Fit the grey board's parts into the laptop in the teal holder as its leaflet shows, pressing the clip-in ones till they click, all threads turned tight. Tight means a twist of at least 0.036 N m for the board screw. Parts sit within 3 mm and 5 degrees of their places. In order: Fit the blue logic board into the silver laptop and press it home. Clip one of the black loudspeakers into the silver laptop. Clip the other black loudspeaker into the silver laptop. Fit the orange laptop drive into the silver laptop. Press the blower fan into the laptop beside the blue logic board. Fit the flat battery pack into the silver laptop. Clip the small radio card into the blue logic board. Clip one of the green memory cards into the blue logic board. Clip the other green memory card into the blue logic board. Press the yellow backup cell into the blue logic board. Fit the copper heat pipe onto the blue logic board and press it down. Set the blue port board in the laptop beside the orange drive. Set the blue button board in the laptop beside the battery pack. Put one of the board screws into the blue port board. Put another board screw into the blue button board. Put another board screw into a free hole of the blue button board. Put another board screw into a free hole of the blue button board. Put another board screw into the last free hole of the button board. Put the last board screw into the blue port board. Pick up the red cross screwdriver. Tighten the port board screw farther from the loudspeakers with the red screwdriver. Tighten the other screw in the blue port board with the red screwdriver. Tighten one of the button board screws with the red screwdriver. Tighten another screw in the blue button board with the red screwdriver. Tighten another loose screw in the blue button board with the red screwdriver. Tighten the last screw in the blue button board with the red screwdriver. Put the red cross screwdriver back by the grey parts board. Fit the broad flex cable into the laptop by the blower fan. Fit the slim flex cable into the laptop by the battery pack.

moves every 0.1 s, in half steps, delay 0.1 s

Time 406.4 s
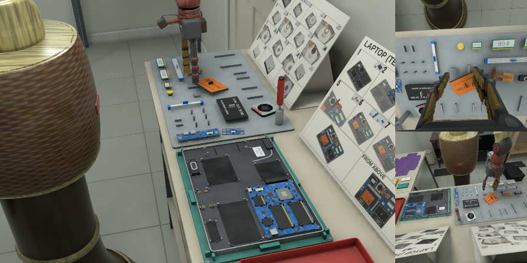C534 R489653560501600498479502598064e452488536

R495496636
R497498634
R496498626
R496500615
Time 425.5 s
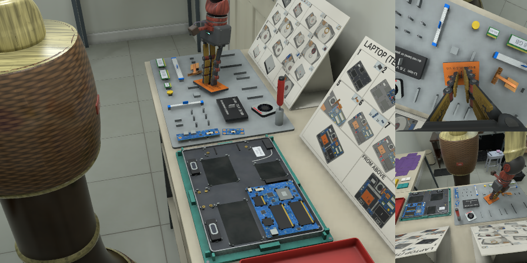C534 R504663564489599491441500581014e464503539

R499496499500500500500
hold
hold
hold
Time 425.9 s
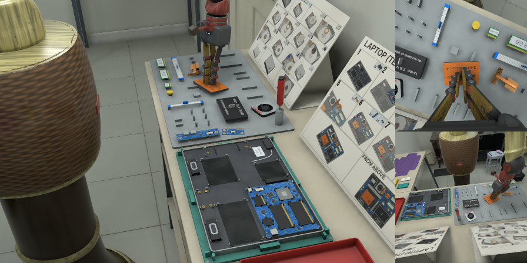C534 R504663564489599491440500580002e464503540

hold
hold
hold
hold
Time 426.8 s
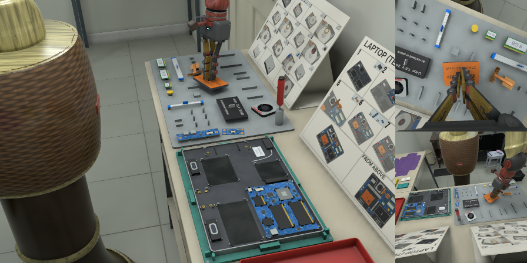C534 R503657562489599491442501582001e463499538

R500470407494560495500
R500482404493572493500
R500488409494578492500
R502494416494580492500
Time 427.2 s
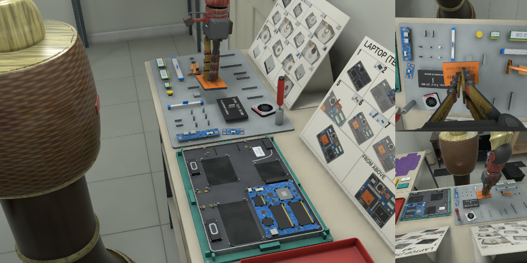C534 R504650545490599493477505597001e462490526

R499496419493582493500
R499496422493582493500
R499496422494582492500
R499498425494584492500
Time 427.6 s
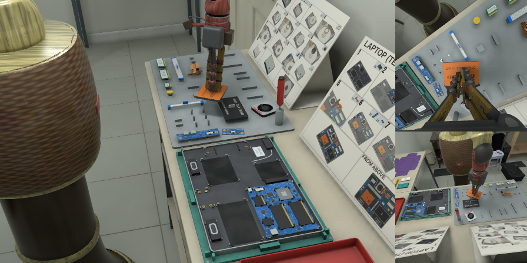C534 R504650528492599494535508593001e463488516

R501496426494584492500
R502496428496584493500
R499496428496584493500
R499496428497584494500
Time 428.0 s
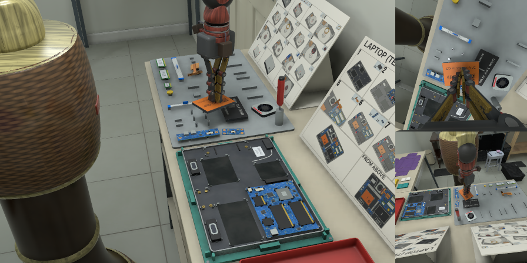C534 R505650513494600495582508556001e463486506

R499496428497584494500
R501498426497584494500
R501498426497584494500
R499496425497584494500
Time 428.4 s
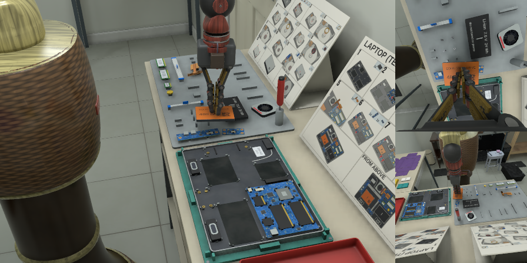C534 R505650498495600497600505499001e463485496

R499496422497584494500
R499496419498584496500
R501498418498582496500
R502500416498578496500
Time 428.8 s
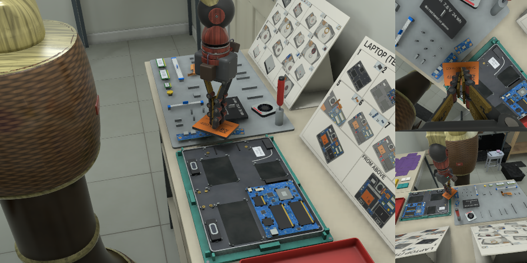C534 R505650483497600498581501442001e462485486

R499504417498572496500
R499508422500562497500
R499510431500552497500
R498514443499538499500
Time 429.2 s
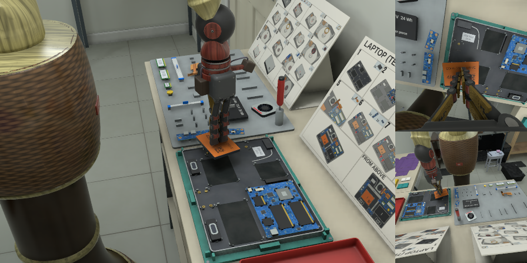C534 R506651466499600499542500409001e461487475

R500516456499528499500
R498518473499514499500
R498520487
R498514496499500499500
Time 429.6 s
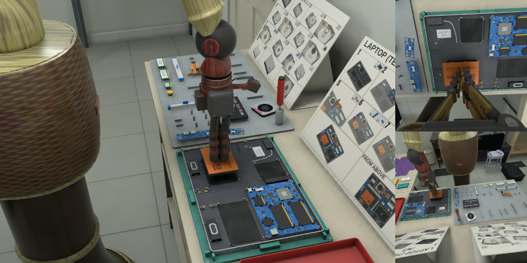C534 R506655456500600500521500402001e463490468

R499508499
R499502501
R497500503500500500500
hold
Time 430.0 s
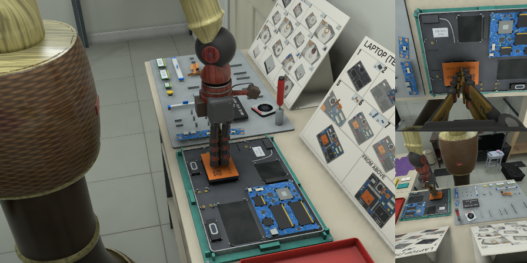C534 R506658455500600499521499402001e464493468

hold
hold
hold
hold
R497496503
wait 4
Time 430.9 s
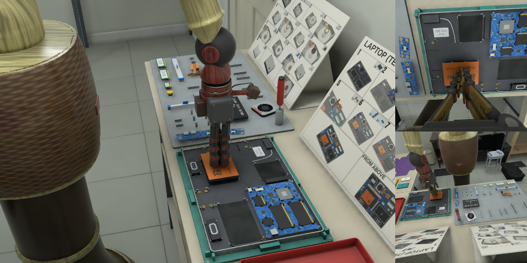C534 R506658456500600499521499402001e464493468

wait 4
R499500501
R497504500
R497506500
R497506500500500497500
R499504501
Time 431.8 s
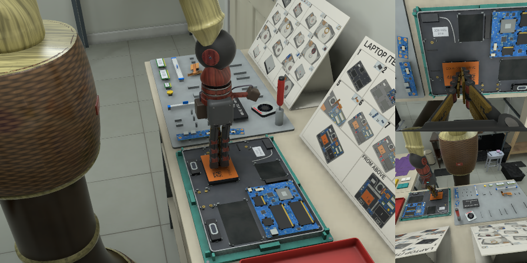C534 R506660456500600499521499402001e465494468

R497504503
R499504501
R499504501
R499506501
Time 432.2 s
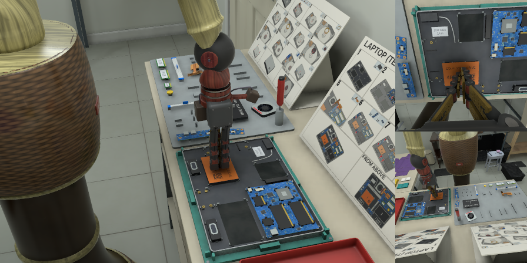C534 R506661456501600499521499402001e465495467

R499510501
R499512501
R500514500
R500518500
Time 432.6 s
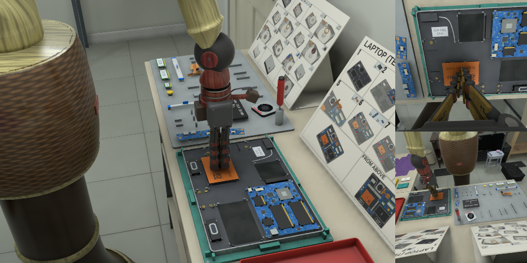C534 R506661456501600499521499402001e465495467

R500520500
hold
hold
R499510501500500500510
R499506501500500500506
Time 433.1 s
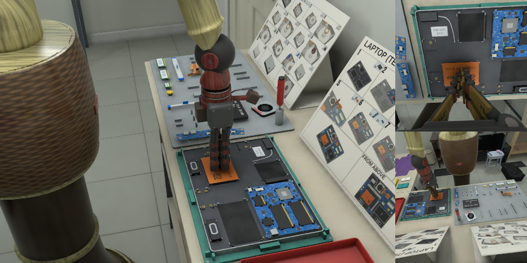C534 R506662456501600499521499402001e466496467

hold
hold
hold
R497504500
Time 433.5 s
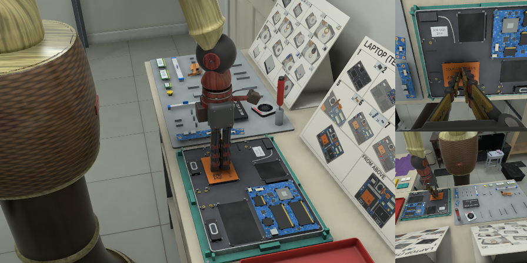C534 R506662456500600499521499402011e466496467

hold
hold
R497490500
R496474504499498499540
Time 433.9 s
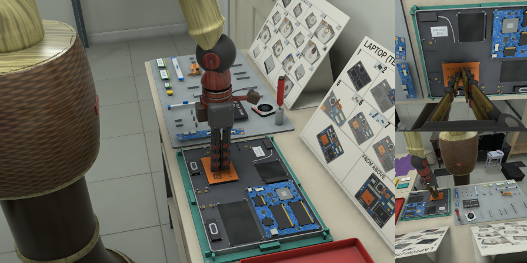C534 R506662456500600499521499402011e466496467

R492458523499488499540
R484454546500474500540
R478466570500454500540
R477480583500436500540
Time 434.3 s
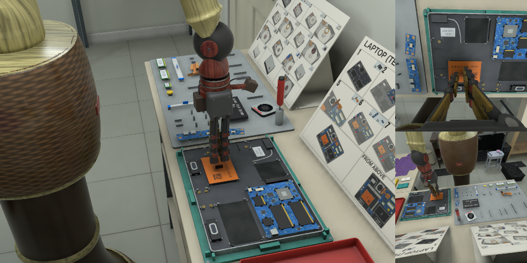C534 R505655460501600499530499405013e462490471

R478490584500424503540
R478494578500420503540
R479496574501418501537
R482498571501418501500
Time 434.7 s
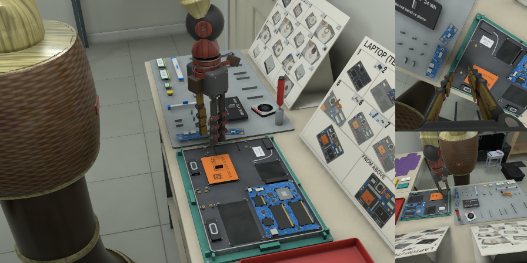C534 R501653477500600498572498431044e461486482

R491496568501416501500
R499496565501416501500
R509496563501416501500
R516498562501416501500
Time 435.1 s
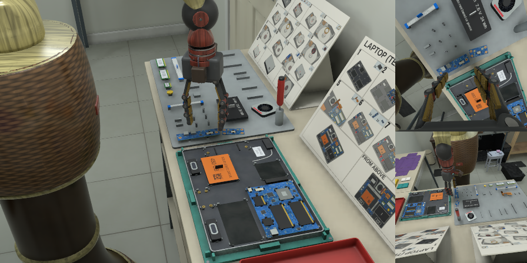C534 R499653491500600499599499484072e460485491

R524498559501416501500
R528498554501416501500
R537498548500416500500
R544496544501416499500
